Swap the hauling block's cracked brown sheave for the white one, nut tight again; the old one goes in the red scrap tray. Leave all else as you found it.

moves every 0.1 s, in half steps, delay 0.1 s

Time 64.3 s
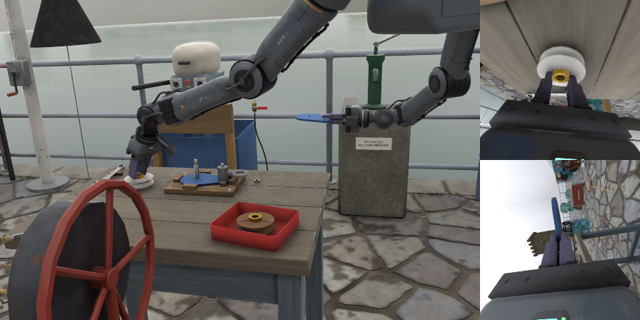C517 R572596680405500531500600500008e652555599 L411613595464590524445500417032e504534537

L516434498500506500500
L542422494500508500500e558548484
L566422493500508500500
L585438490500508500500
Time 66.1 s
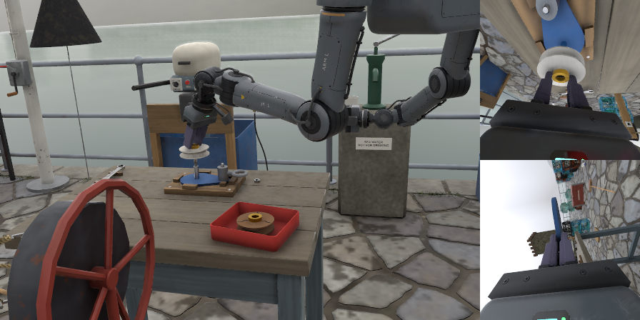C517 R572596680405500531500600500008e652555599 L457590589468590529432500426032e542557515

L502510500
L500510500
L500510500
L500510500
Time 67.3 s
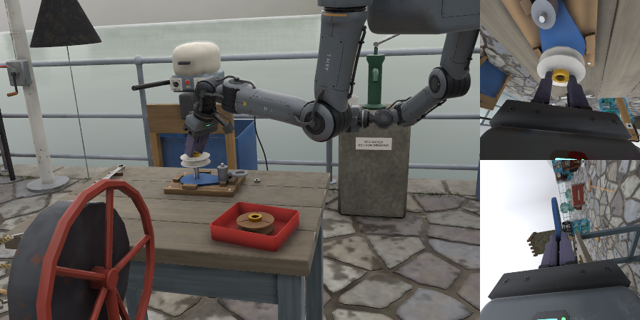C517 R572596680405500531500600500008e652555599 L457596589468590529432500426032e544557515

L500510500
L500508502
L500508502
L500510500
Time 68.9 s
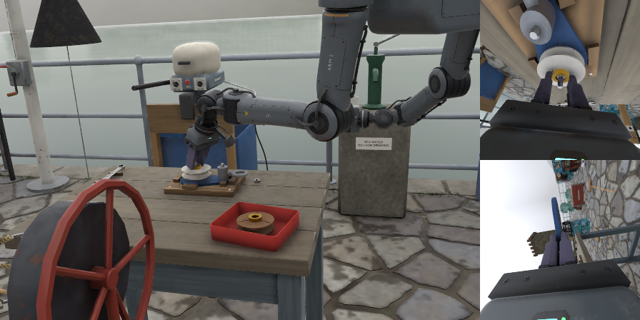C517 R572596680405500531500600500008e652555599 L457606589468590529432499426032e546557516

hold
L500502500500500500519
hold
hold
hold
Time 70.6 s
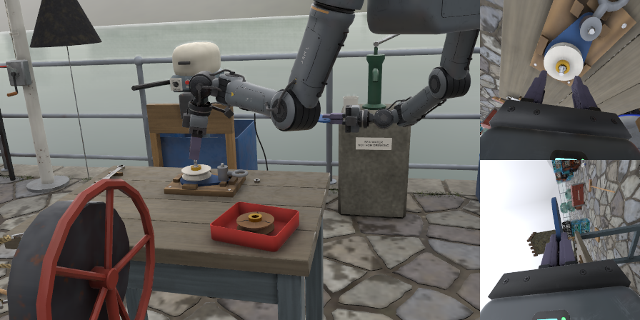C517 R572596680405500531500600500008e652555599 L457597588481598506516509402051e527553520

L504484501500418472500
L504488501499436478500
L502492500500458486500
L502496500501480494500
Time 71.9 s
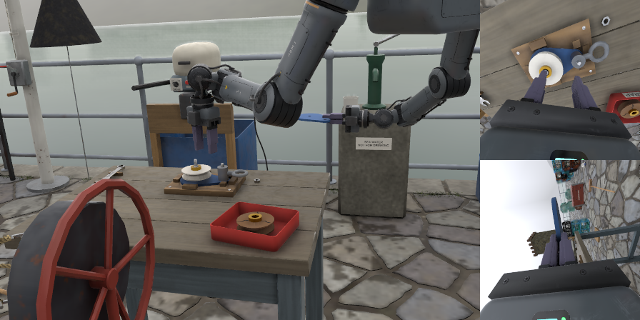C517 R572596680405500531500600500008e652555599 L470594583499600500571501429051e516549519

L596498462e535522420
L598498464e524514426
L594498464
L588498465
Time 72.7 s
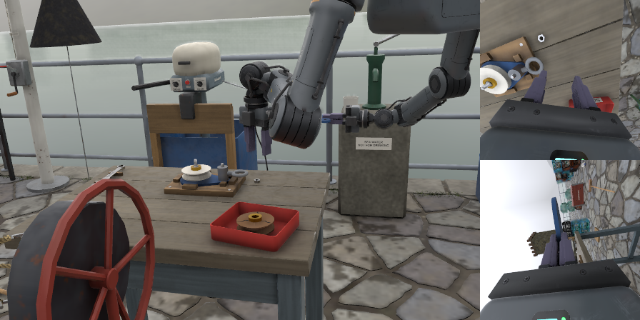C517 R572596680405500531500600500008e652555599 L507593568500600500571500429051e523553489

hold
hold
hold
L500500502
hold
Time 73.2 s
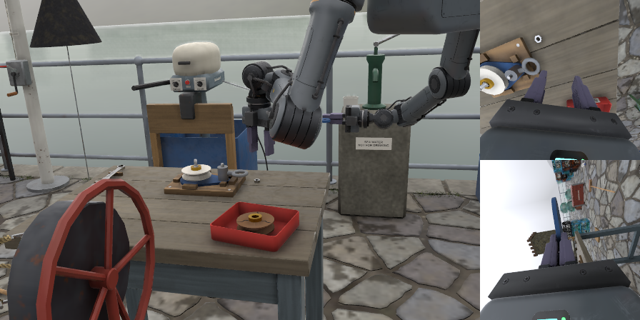C517 R572596680405500531500600500008e652555599 L508593568500600500571500429051e523553488

B500501503
B499502511
B497504523
B495507535
B493509545
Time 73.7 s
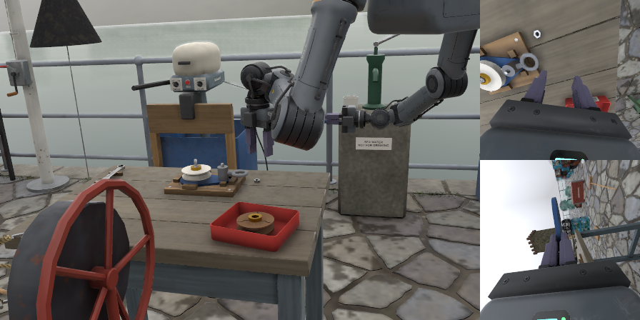C517 R566596678404500527500600500008e649555599 L506593564500600500573500432051e524553484

R498500498 B492511555
B491514563
B490516569
B490518573
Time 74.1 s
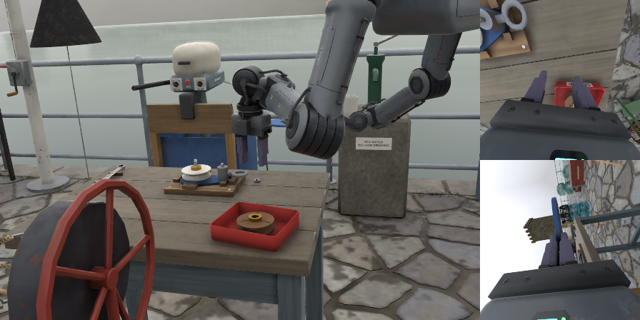C517 R541596663401500511500600500008e635555600 L500593541500600500583500445051e530553465

B491519575
B493520575
B494521574
B495521571
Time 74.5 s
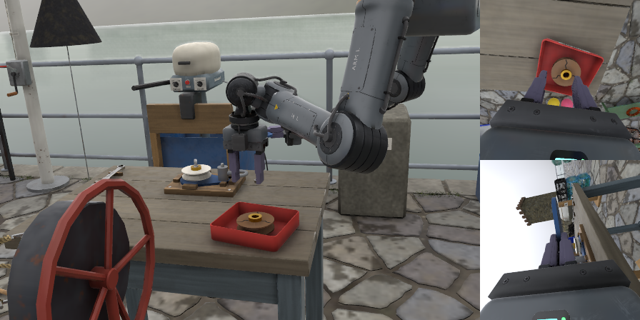C517 R508596635401500488500600500008e614555595 L496593507500600501594500465051e543553441

B496519565
B497517558
B498515550
B500512540
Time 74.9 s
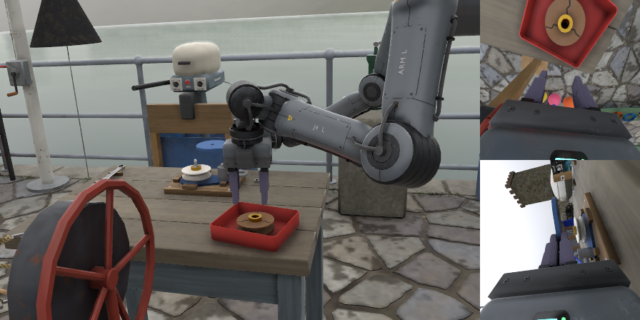C517 R483596605405500468500600500008e595555587 L497593477500600501599500485051e557553421

B500509528
B500505516
hold
hold
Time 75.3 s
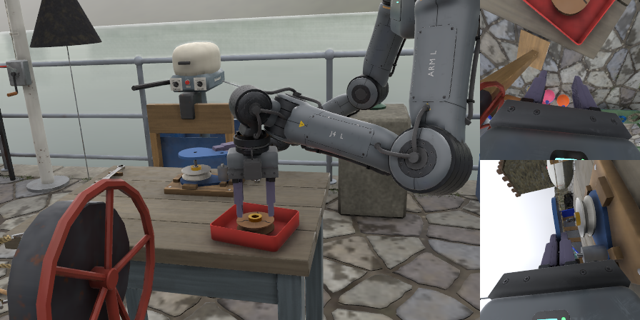C517 R472596589409500459500600500008e586555582 L499593463500600500600500494051e564553414

hold
hold
hold
hold
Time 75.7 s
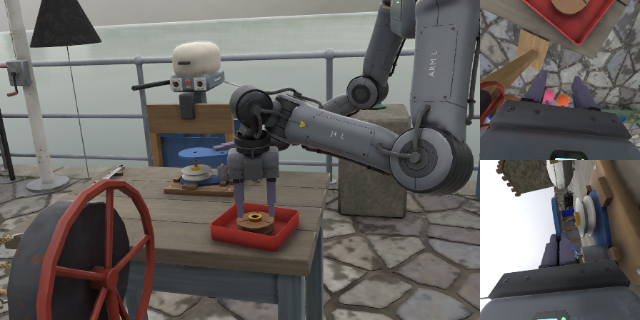C517 R473596590409500460500600500008e586555582 L499593464500600500600500494051e563553414

hold
R500500500
R498504498
R498508498
R497510496500498502500
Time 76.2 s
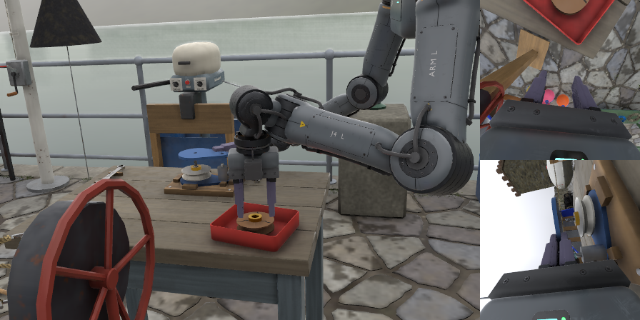C517 R473597589409500460500600500008e586555583 L499593463500600500600500494051e563553414

R499510496
R500508498
R500508500
R498508500
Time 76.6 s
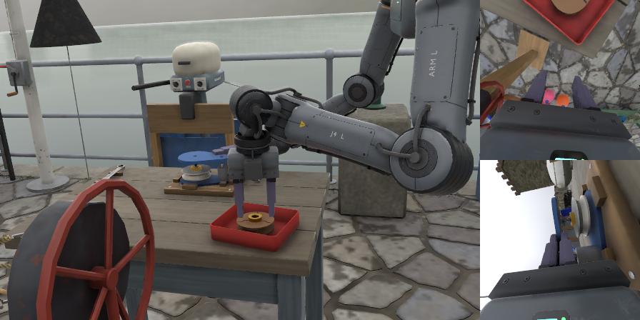C517 R472599589409500459499600500008e584554585 L499593463500600500600500494051e563553414

R498508500
R500508500
R500508500
R500506500
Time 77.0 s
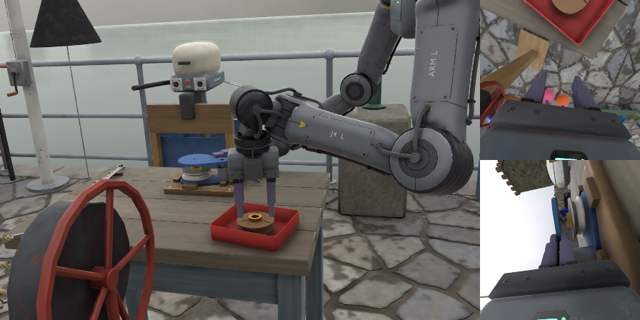C517 R472602589409500459499600500008e582553586 L499593463500600500600500494051e563553414

R498506500
R500508500
R500508500
R500508500
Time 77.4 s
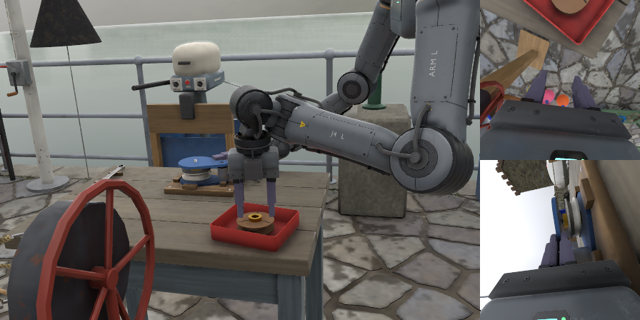C517 R472604589409499459499600500008e580552588 L499593463500600500600500494051e563553414

R500506502
hold
R500500500500500500500
hold
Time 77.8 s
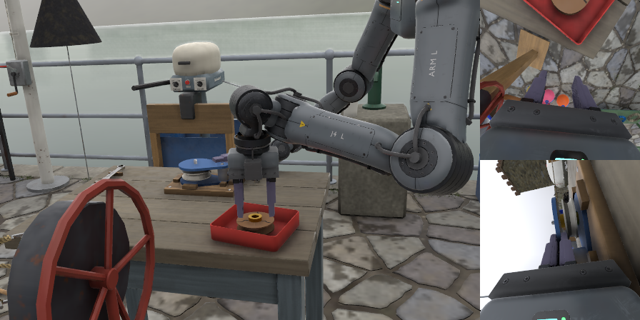C517 R472605589409499459499600500008e578550590 L499593463500600500600500494051e563553414

hold
R500500500500500500518
hold
hold
hold
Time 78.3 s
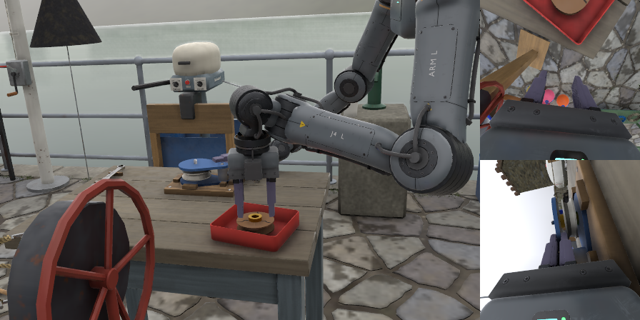C517 R472605589409500459500600500010e579550590 L499593463500600500600500494051e563553414

hold
hold
R506500501
R522500509
R538502515
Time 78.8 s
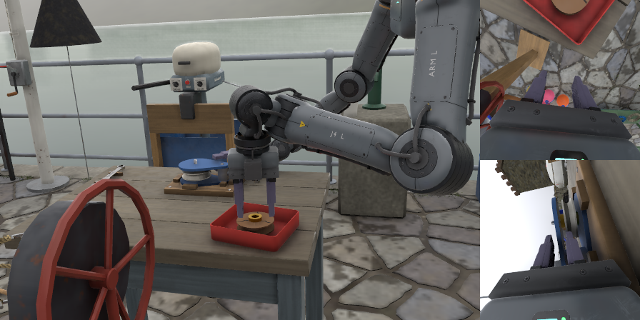C517 R473605589409500459500600500026e579551590 L499593463500600500600500494051e563553414

R548502521
R541498516500502498500
R525496506503512492500e553530430
R516498500504524483500e559534389
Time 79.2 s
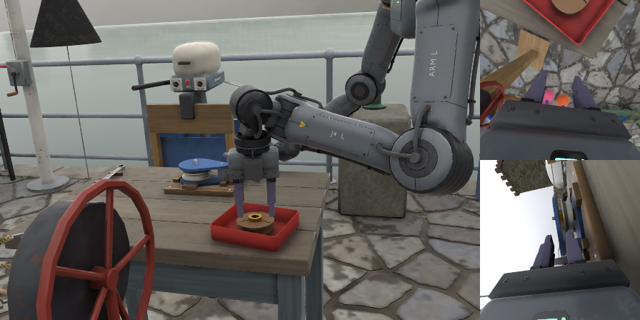C517 R481605593409500459501600500026e588553588 L499593464500600500600500494051e563553414

R516500500503530479500
R515496504503530479500
R511494506503524481500
R505496503503514490500e532502469
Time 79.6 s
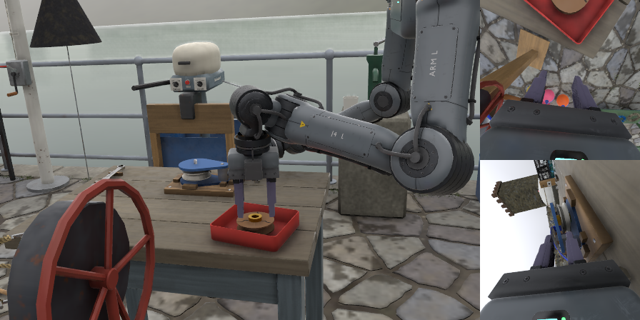C517 R485604593404515478515599501026e600559565 L499593463500600500600500494051e563553414

Re532500514
Re531500530
R502500500500502498504e530498524
R512502496497520476500e542496466
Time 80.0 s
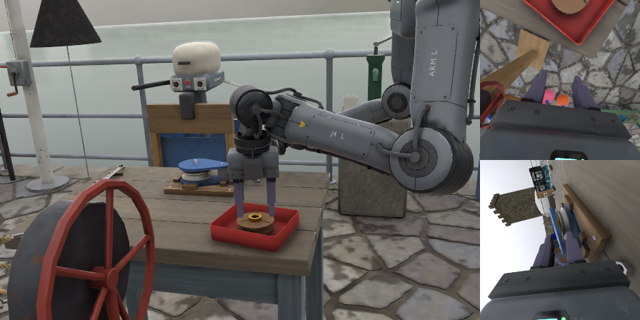C517 R486604594403520484520598501026e607559564 L499593464500600500600500494051e563553414

R527504494493542449500e545492403
R535508491480546430500e534492426
R535514493464538420500e511500506
R536516497458538417500e479506550
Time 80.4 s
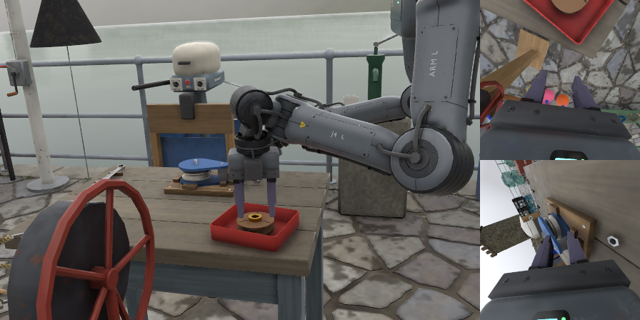C517 R491605592414551503550585486030e615558552 L500593463500600500600500494051e563553414

R538520497461544415500
R539518488470546415500
R536512485476546419500
R533506493484540432500
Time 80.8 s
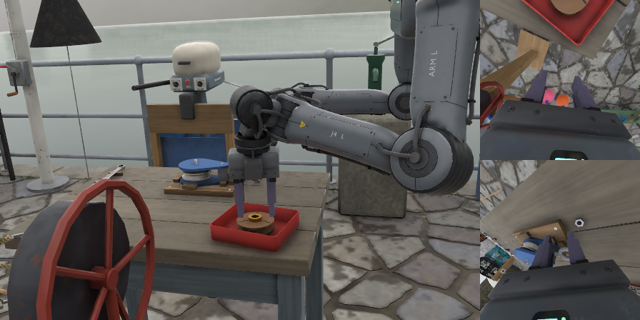C517 R499609591461592503577534446030e605559559 L499593463500600500600500494051e563553414

R524502497493530451500
R516502496498516472500
R506500499500506488500
R502500502
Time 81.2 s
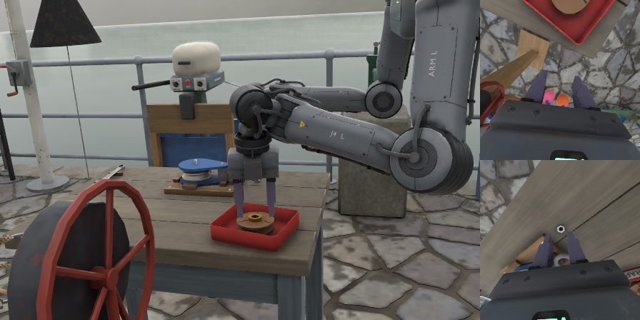C517 R504610589498600500569501427030e592558565 L499593463500600500600500494051e563553414

hold
hold
hold
R500520500
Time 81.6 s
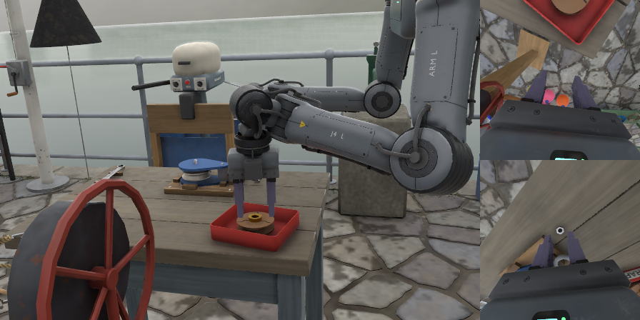C517 R504610589500600501568500427030e592558566 L499593463500600500600500494051e563553414

R500540500498500500500
R500546500
R500544500
R500534502
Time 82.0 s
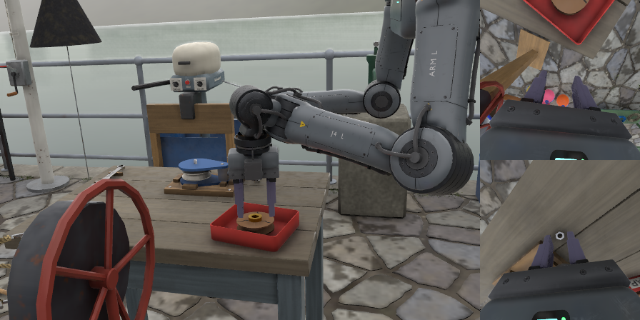C517 R504618589500600500568500427030e592558566 L499593463500600500600500494051e563553414

R500522500
R498510500
R500504500
hold
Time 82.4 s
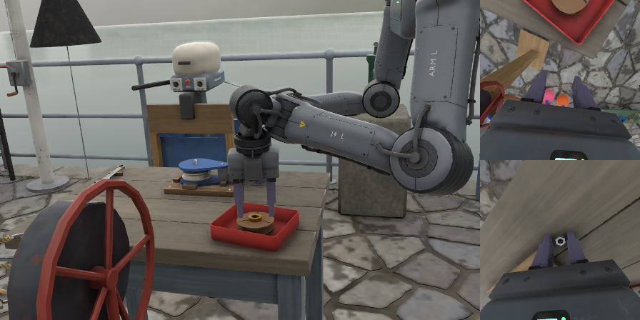C517 R504623589500600500568500427030e591558567 L499593463500600500600500494051e563553414

R502500500500500500470
hold
hold
hold
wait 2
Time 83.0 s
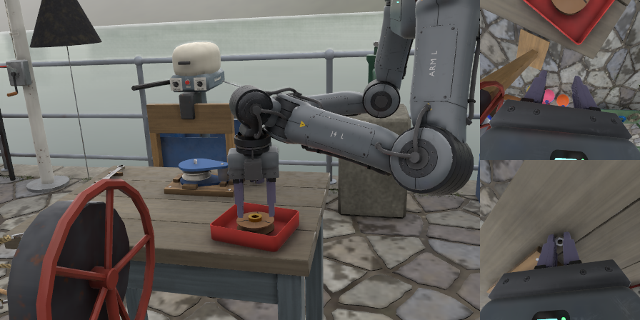C517 R504622589500600500568500427016e591558567 L499593463500600500600500494051e563553414

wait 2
R498494500
R498484500500498500500
R494460499500490500500
R486440498500478500500
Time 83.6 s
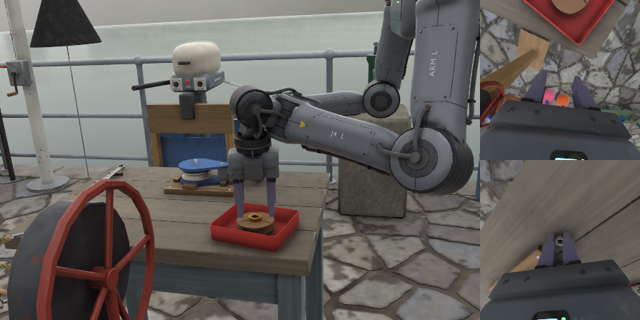C517 R504621590500600500569500427016e591558567 L499593463500600500600500494051e563553414

R464426499500456500500
R443424500500434500500
R427436498500416500500
R421452497500406500500
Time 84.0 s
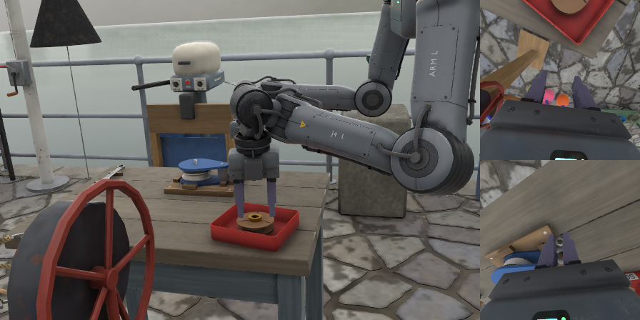C517 R497606589500600500589500454016e584556566 L499593463500600500600500494051e564553414

R422464495500400500500
R427474496500398500500
R431484498500400502500
R433490498500400502500
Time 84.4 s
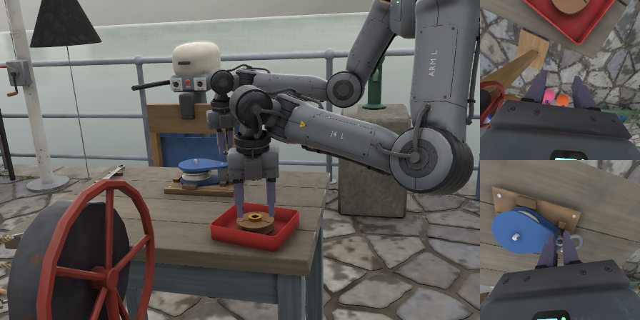C517 R480597588501600500596500527016e565549568 L499593463500600500600500494051e563553414

R437494497500400500500
R439496497500400500500
R447500497498406502500
R455506498498416500500e451444535
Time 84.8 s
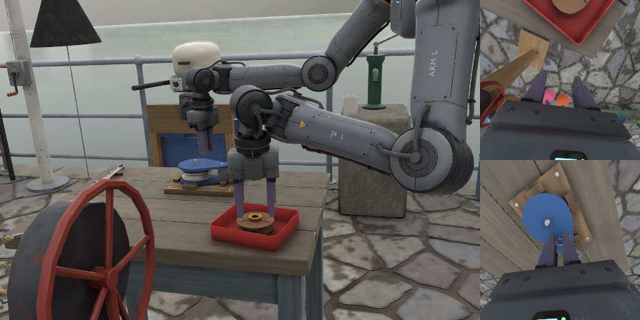C517 R465596588500600500550499587016e550538577 L499593463500600500600500494051e563553414

R472510500500438500500e465458525
R484510500500462502500e480474515
R494506501500482500500e493488507
hold
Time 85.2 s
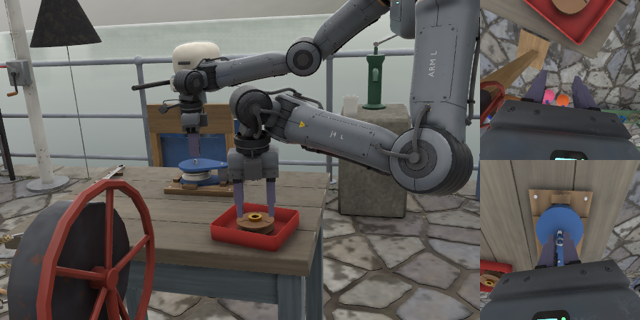C517 R458598588500600500503500600016e541528583 L499593463500600500600500494051e563553414

hold
hold
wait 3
R500504500
R498508500
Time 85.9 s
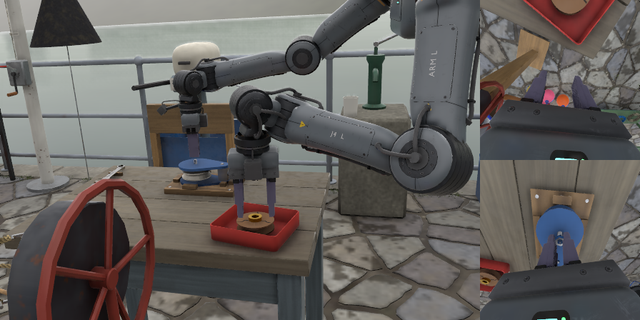C517 R458598588500600500501500600016e541528583 L499593463500600500600500494051e563553414

R498510500
R498510500
R500510500
R500508500
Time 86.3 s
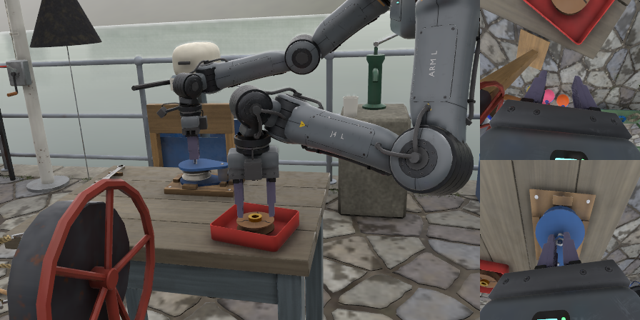C517 R458600587500600500501500600016e541527583 L499593463500600500600500494051e563553414

hold
R498502500
hold
hold
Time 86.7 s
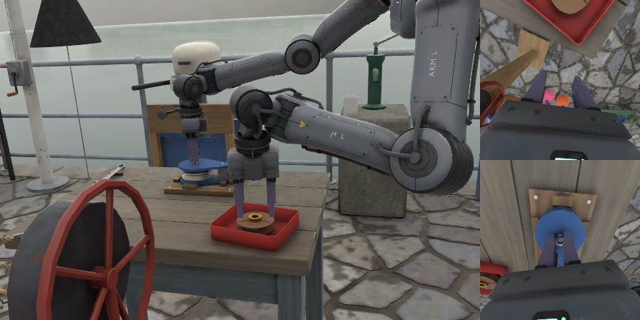C517 R458601587500600500501500600016e540527583 L499593463500600500600500494051e563553414

R500500498
R502500498
hold
R502500500
hold
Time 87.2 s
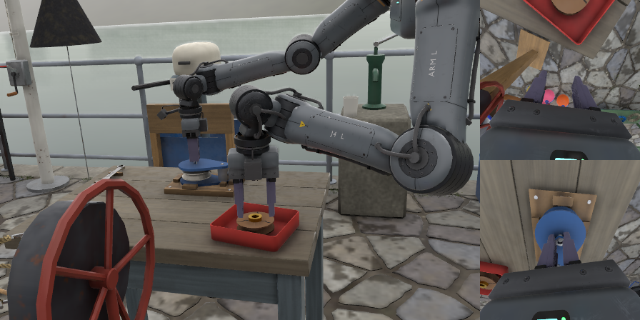C517 R458601587500600500501500600016e541527583 L499593463500600500600500494051e563553414

R502500502
R500500502
R498500502
hold
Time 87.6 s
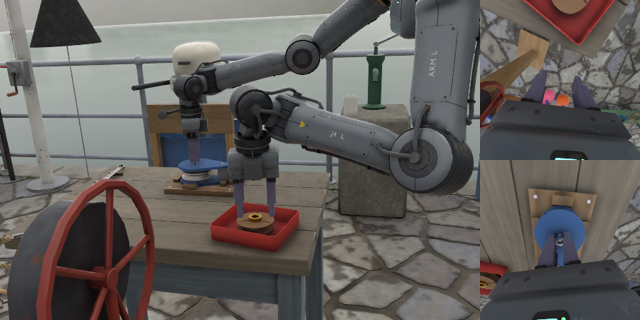C517 R458601588500600500501500600016e541527583 L499593463500600500600500494051e563553414

R498502500
R500506498
R502508498
R500506500
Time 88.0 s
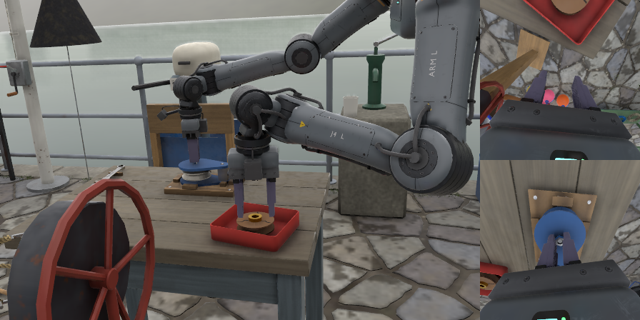C517 R458602587500600500501500600016e540527583 L499593463500600500600500494051e563553414

R500502500
R500502500
hold
hold
R500502500500544500500
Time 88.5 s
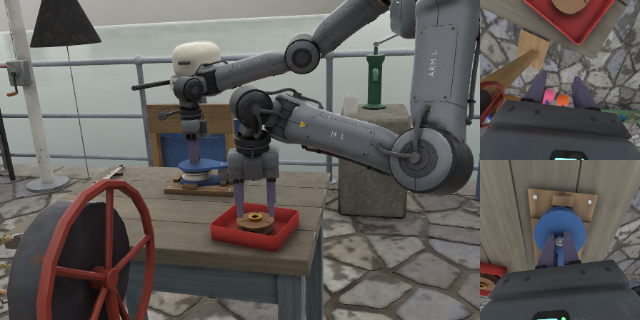C517 R458602587500600500501500600016e541527583 L499593463500600500600500494051e563553414

R500502500500590500500
R500502500500606500500
R500502500500606500500
R500502498500606500500
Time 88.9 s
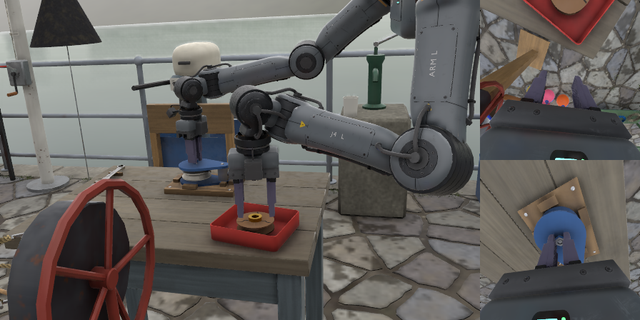C517 R458602588500600500560500580016e543530581 L499593463500600500600500494051e563553414

R500502498500608500500
R498502498500608500500
R498502498500608500500
R498502498500606500500
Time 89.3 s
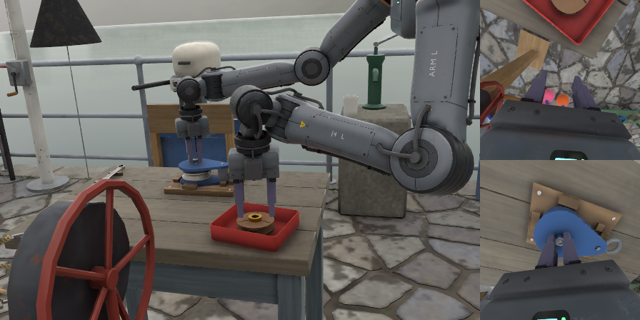C517 R458602588500600500599500511016e546535576 L499593463500600500600500494051e563553414

R498502498500606500500
R498502498500608500500
R498502498500608500500e493496477
R498502498500606500500
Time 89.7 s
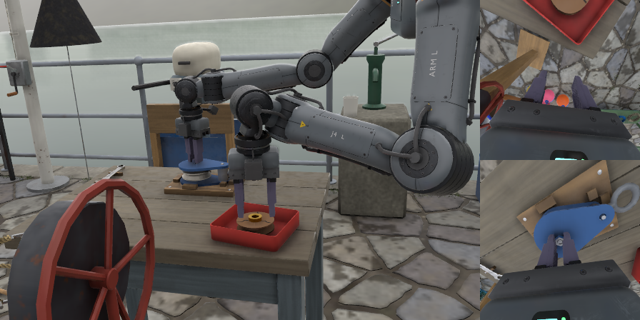C517 R458602588500600500577500436016e547536572 L499593463500600500600500494051e563553414

R496502499500606500500
R496502499500608500500
R496502499500608502500
R496502499500608502500
